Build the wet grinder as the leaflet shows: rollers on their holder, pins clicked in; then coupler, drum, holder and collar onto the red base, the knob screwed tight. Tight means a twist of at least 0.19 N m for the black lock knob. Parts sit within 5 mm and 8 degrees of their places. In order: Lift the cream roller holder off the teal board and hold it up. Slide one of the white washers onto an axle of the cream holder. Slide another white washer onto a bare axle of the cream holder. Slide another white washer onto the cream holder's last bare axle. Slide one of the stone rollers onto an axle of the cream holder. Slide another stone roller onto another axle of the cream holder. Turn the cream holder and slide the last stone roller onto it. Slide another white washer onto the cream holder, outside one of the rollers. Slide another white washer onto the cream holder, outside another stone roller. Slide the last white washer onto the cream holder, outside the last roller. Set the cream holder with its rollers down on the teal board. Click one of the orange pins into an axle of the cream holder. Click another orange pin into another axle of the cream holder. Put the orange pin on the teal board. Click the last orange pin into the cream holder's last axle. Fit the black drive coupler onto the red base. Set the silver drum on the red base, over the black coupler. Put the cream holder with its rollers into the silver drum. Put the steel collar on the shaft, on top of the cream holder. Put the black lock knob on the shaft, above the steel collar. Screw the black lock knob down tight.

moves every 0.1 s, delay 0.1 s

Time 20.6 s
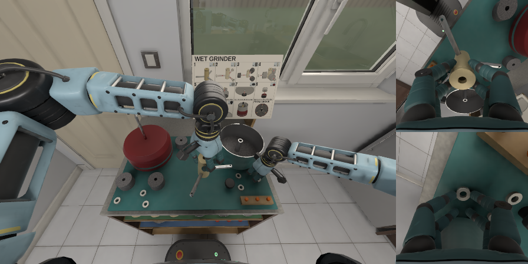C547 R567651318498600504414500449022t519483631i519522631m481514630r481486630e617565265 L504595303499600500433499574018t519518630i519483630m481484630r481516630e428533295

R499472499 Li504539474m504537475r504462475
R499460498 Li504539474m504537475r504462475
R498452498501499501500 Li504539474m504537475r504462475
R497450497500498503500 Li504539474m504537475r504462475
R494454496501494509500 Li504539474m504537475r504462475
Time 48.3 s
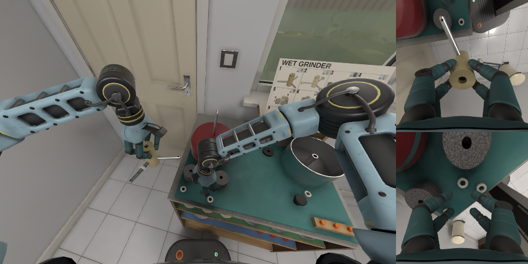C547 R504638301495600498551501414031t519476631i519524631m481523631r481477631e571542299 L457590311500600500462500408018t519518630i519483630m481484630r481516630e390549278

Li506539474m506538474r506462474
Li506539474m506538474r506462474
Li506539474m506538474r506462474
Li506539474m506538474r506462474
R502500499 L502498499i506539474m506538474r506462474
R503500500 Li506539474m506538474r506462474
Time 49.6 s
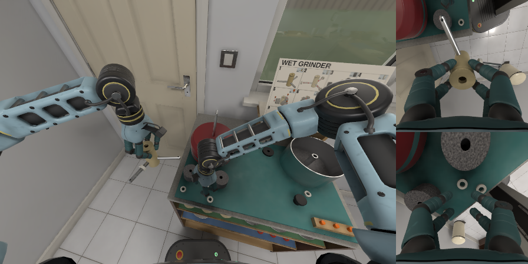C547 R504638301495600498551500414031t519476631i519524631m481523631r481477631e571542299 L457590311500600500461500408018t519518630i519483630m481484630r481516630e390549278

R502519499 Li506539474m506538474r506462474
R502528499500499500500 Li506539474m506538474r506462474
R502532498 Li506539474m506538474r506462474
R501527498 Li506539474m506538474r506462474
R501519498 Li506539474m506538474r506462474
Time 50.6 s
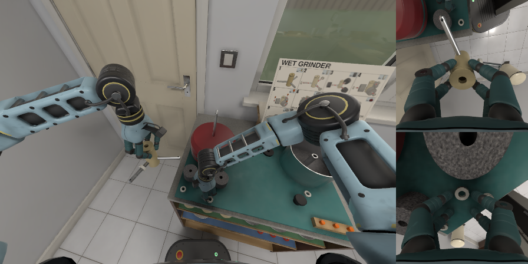C547 R504651301496600498552500414031t519476631i519523631m481523631r481477631e568550300 L457590311500600500461500408018t519518630i519483630m481484630r481516630e390549278

Rt500505500m500495500 Li506539474m506538474r506462474
R501501500500500500500t500505500i500494500m500496500r500504500 Li506539474m506538474r506462474
Rt500502499i500495498m500497499r500503499 Li506539474m506538474r506462474
Rt500502499i500495498m500497499 Li506539474m506538474r506462474
Rt500502499i500494498m500497499r500503499 Li506539474m506538474r506462474
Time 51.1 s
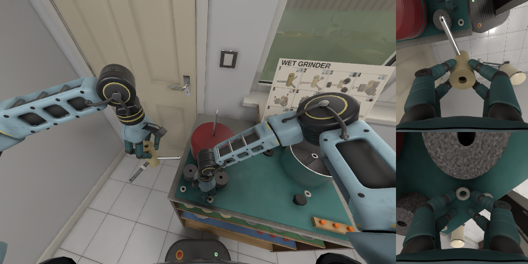C547 R504651301496600497551499414023t519482631i519522632m481517631r481483631e567550300 L457590311500600500461500408018t519518630i519483630m481484630r481516630e390549278

Rr500502500 Li506539474m506538474r506462474
Li506539474m506538474r506462474
Li506539474m506538474r506462474
Li506539474m506538474r506462474
Li506539474m506538474r506462474
Li506539474m506538474r506462474
R501496499 Li506539474m506538474r506462474
R501489499 Li506539474m506538474r506462474
R502478499500501501500 Li506539474m506538474r506462474
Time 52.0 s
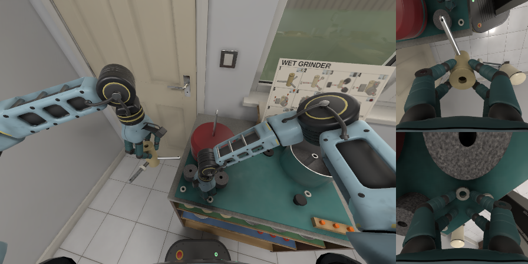C547 R504650301496600497552500414022t519483631i519520631m481515630r481485630e568550300 L457590311500600500461500408018t519518630i519483630m481484630r481516630e390549278

R503466499500502502500 Li506539474m506538474r506462474
R506460501499505507500 L501498497i506539474m506538474r506462474
R512460503498509513500 Li506539474m506538474r506462474
R519464505496513521500 Li506539474m506538474r506462474
R525469507495518527500 Li506539474m506538474r506462474
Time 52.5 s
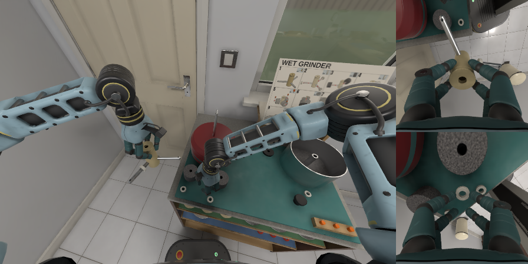C547 R506637301487599497546503411022t519482631i519520631m481514630r481485630e577543298 L458590310501600500461500408018t519518630i519483630m481484630r481516630e390549278

R528472508493521531500 Li506539474m506538474r506462474
R530474508491522533500 Li506539474m506538474r506462474
R530475508489521534500 L505499499i506539474m506538474r506462474
R530476509486520535500 L511500499i506539474m506538474r506462474
R530477510485519535500 L523501499i506539474m506538474r506462474
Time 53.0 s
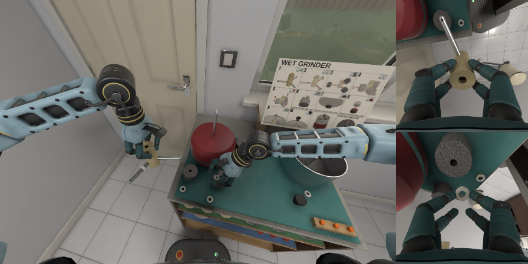C547 R517625305442581495514504401022t519482631i519520631m481514630r481485630e612551275 L459590311500600500461500408018t519518630i519483630m481484630r481516630e390549279

R530477511484518535500 L537503499i506539474m506538474r506462474
R531477511483517535500 L549504499i506539474m506538474r506462474
R531477511482516535500 L557505499i506539474m506538474r506462474
R530477511481514535500 L560505499i506539474m506538474r506462474
R529476511480512536500 L561505498i506539474m506538474r506462474e554496528
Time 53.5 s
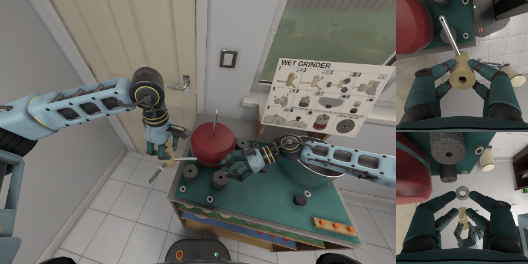C547 R526616309413549496496484401021t519482631i519520631m481514630r481485630e621559259 L474592311500600499461499408018t519518630i519483630m481484630r481516630e400548287

R528476511480510535500 L560505498i506539474m506538474r506462474e552496523
R527477511480508534500 L558505498501500500500i506539474m506538474r506462474e552495519
R523480509482506530500 L550504498i506539474m506538474r506462474
R518485507486505524500 L539503498i506539474m506538474r506462474
R511490504491503516500 L525501499i506539474m506538474r506462474
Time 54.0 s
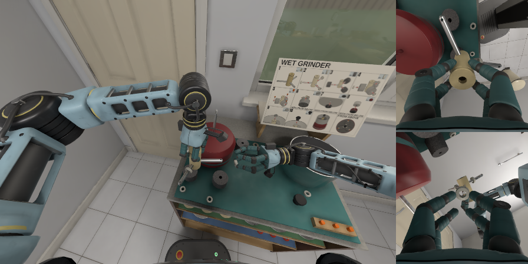C547 R536606313400506499498456410021t519482631i519520631m481514630r481485630e621563254 L497595311499600499461499408018t519518630i519483630m481484630r481516630e421547297

Li506539474m506538474r506462474
Li506539474m506538474r506462474
Li506539474m506538474r506462474
Li506539474m506538474r506462474
Li506539474m506538474r506462474
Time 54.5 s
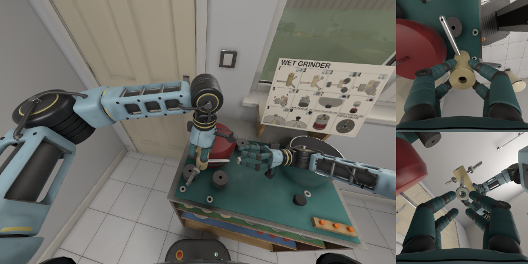C547 R539604314400496501501451413021t519482631i519520631m481514630r481485630e621565255 L502595311499600500461500408018t519518630i519483630m481484630r481516630e427547298

Li506539474m506538474r506462474
L499499498i506539474m506538474r506462474
R498499498 L498499498i506539474m506538474r506462474
R497499498 L497499499i506539474m506538474r506462474
Li506539474m506538474r506462474
Li506539474m506538474r506462474
Li506539474m506538474r506462474
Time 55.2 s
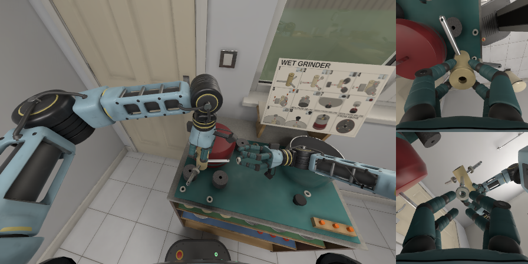C547 R538604314400496501501451413021t519482631i519520631m481514630r481485630e621565255 L502595311499600500461500408018t519518630i519483630m481484630r481516630e427547298

Li506539474m506538474r506462474
Li506539474m506538474r506462474
R497499499 Li506539474m506538474r506462474
R492499499500502500500 Li506539474m506538474r506462474
R486499498500503499500 Li506539474m506538474r506462474
R481499498 Li506539474m506538474r506462474
R479499498500502498500 Li506539474m506538474r506462474
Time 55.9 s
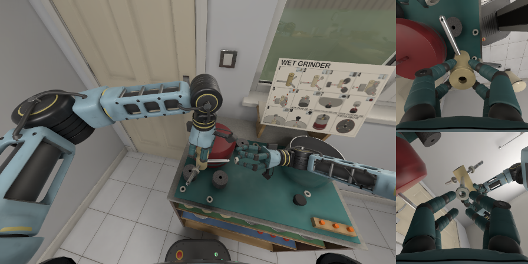C547 R536604314400496503500451413021t519482631i519520631m481514630r481485630e621565255 L502595311499600500461500408018t519518630i519483630m481484630r481516630e427547298

R479500498 Li506539474m506538474r506462474
R479500498500501499500 Li506539474m506538474r506462474
R475499498e495502512 Li506539474m506538474r506462474
R471499498 Li506539474m506538474r506462474
R467499499 Li506539474m506538474r506462474
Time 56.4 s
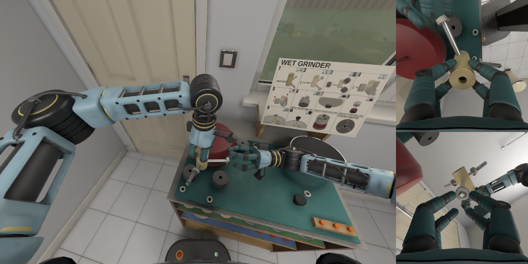C547 R526604314400497504498450413021t519482631i519520631m481514630r481485630e620566258 L502595311499600500461500408018t519518630i519483630m481484630r481516630e427547298

R468499498 Li506539474m506538474r506462474
R474499499 Li506539474m506538474r506462474
R482499498 Li506539474m506538474r506462474
R489499498 Li506539474m506538474r506462474
Li506539474m506538474r506462474
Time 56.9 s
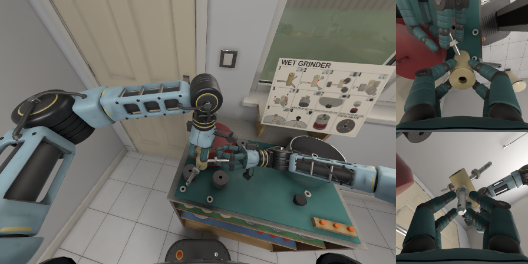C547 R516604313400497504498450413021t519482631i519520631m481514630r481485630e617568263 L502595311499600500461500408018t519518630i519483630m481484630r481516630e427547298

Li506539474m506538474r506462474
R499499499 Li506539474m506538474r506462474
Li506539474m506538474r506462474
Ri500497500 Li506539474m506538474r506462474
Rt500501500i500498500 Li506539474m506538474r506462474
Rt500499500i500501500 Li506539474m506538474r506462474
Rt500497500i500502500m500503500r500497500 Li506539474m506538474r506462474
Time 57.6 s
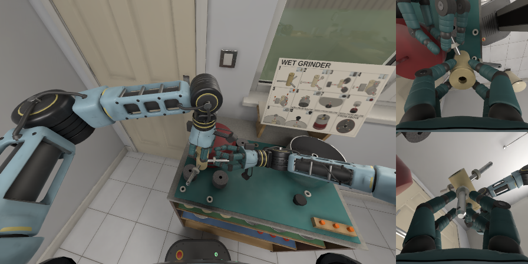C547 R516604313400497504498450413022t519482631i519520631m481514630r481485630e617568263 L502595311499600500461500408018t519518630i519483630m481484630r481516630e427547298

Rt500495500i500504500m500505500r500495500 Li506539474m506538474r506462474
Ri500504500 Li506539474m506538474r506462474
Ri500501499m500506500r500494500 Li506539474m506538474r506462474
Rm500505501 Li506539474m506538474r506462474
Ri500499500r500496501 Li506539474m506538474r506462474
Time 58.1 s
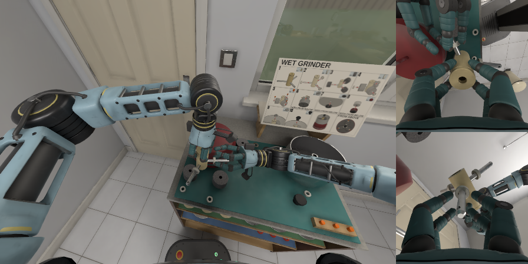C547 R516604313400497504498450413031t519477631i519524631m481520630r481480630e617568263 L502595311499600500461500408018t519518630i519483630m481484630r481516630e427547298

Li506539474m506538474r506462474
Li506539474m506538474r506462474
Rm500501500 Li506539474m506538474r506462474
Li506539474m506538474r506462474
R507499499 Li506539474m506538474r506462474
R518499499 Li506539474m506538474r506462474
R533500499501500499500 L494498498i506539474m506538474r506462474
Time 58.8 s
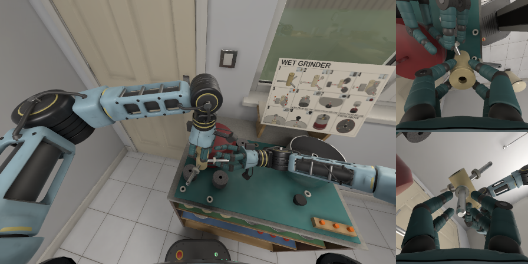C547 R518604313400497504498451413030t519477631i519523631m481523631r481477631e618567262 L502595311499600500461500408018t519518630i519483630m481484630r481516630e427547298

R546500499502500497500t500499500i500501500m500501500r500499500 L486496498i506539474m506538474r506462474
R546500498506498492500t500487500i500513500m500513500r500487500 L471494498i506539474m506538474r506462474
R536501498512497486500t500479500i500521500m500521500r500479500 L454491498i506539474m506538474r506462474
R519501497518495479500 L441489499500500499500i506539474m506538474r506462474
R504502497522494473500 L434488499i506539474m506538474r506462474
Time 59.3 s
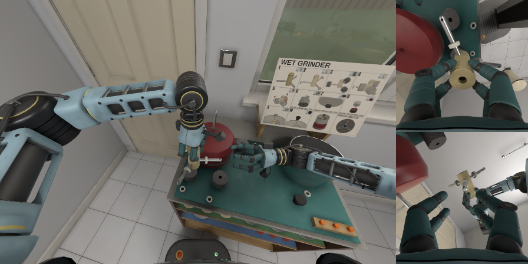C547 R533605313400507503495458409057t519463631i519536632m481536631r481464632e621564255 L492594311500600500461500408018t519518630i519483630m481484630r481516630e419547296

R495502497525493469500 L440489499i506539474m506538474r506462474
R492502498526491468500 L452491498i506539474m506538474r506462474
R491501498526488468500 L469494498i506539474m506538474r506462474
R490501499524485468500e496486516 Li506539474m506538474r506462474
R490502499523482467500e494485523 Li506539474m506538474r506462474
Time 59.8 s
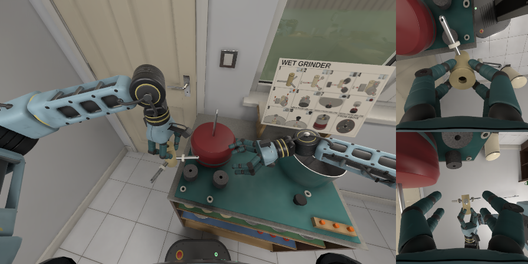C547 R532607312413550500499497400072t519456631i519544631m481544631r481456631e623558253 L473590311501600500461501408018t519518630i519483630m481484630r481516630e400548287

R489502499521481467500e489481528 Li506539474m506538474r506462474
R489503498521480467500e486483533 Li506539474m506538474r506462474
R489503498520479467500e482479536 Li506539474m506538474r506462474
R488503497518478467500e478480540 Li506539474m506538474r506462474
R488503498516476467500e472478544 Li506539474m506538474r506462474
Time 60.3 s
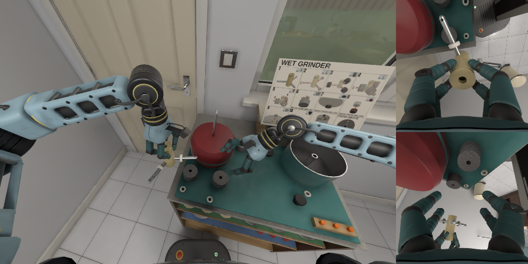C547 R528609312445583498531518407072t519456631i519544631m481544631r481456631e617551266 L472590311500600500461500408018t519518630i519483630m481484630r481516630e400548287

R488503498513474468500e464475547 Li506539474m506538474r506462474
R488503498510473468500 Li506539474m506538474r506462474
R488506498507474470500 Li506539474m506538474r506462474
R489511497506476472500 Li506539474m506538474r506462474
R491521497504480477500 Li506539474m506538474r506462474
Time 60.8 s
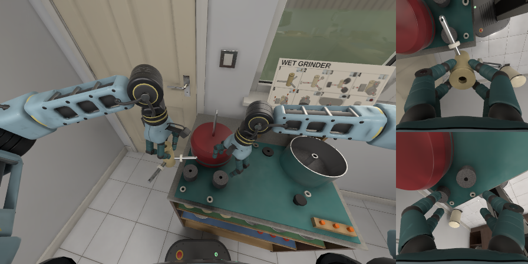C547 R524612311481598498565511425072t519456631i519544631m481544631r481456631e605543280 L472590311500600500461500408018t519518630i519483630m481484630r481516630e400548287

R494533497503486484500 Li506539474m506538474r506462474
R497542497502492491500 Li506539474m506538474r506462474
R499549498 Li506539474m506538474r506462474
R500545498 Li506539474m506538474r506462474
R501536499e491514507 Li506539474m506538474r506462474
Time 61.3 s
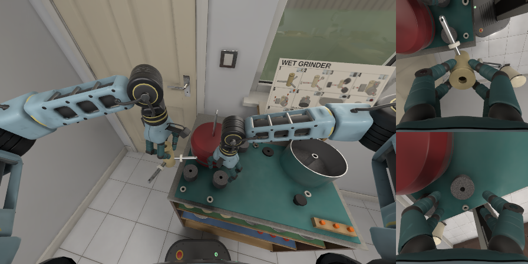C547 R523628311500600499577499436072t519456631i519544631m481544631r481456631e592546291 L472590311500600500461500408018t519518630i519483630m481484630r481516630e400548287

R501524498e494507504 Li506539474m506538474r506462474
Re497504502 Li506539474m506538474r506462474
Li506539474m506538474r506462474
Li506539474m506538474r506462474
R500500499 Li506539474m506538474r506462474
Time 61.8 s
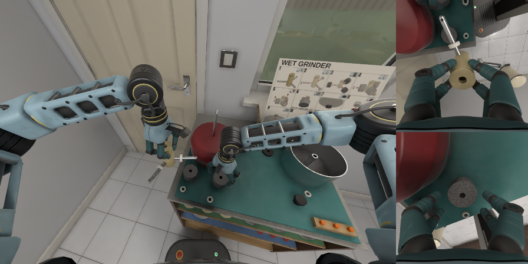C547 R523635311500600500577500436072t519456631i519544631m481544631r481456631e590548292 L472591311500600500461500408018t519518630i519483630m481484630r481516630e400548287

Li506539474m506538474r506462474
Li506539474m506538474r506462474
Li506539474m506538474r506462474
R501499499 Lt498475488i506539474m506538474r506462474
Li506539474m506538474r506462474
Li506539474m506538474r506462474
Li506539474m506538474r506462474
Li506539474m506538474r506462474
Li506539474m506538474r506462474
Li506539474m506538474r506462474
R500501499 Li506539474m506538474r506462474
R500505499 Li506539474m506538474r506462474
